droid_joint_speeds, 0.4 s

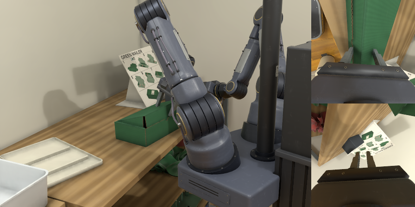R joints 35 37 18 141 -9 -73 3, 481 -272 113, 97 -8 -25, 20 82 54, 20. L joints -28 42 17 106 -65 52 7, 449 -24 107, 41 8 -91, 89 16 42, 60. Torso joints 515. Base. Camera -586 941 578, 71 -63 -30, -67 -74 -4

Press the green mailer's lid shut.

[0.70, -0.15, 0.22, -0.58, -1.06, 1.07, 1.39, 0.82, 0.34, 0.09, 0.28, -0.31, 0.68, 0.25, -0.70, 0.31, 0.000, 0.000, 0.000, 0.000]
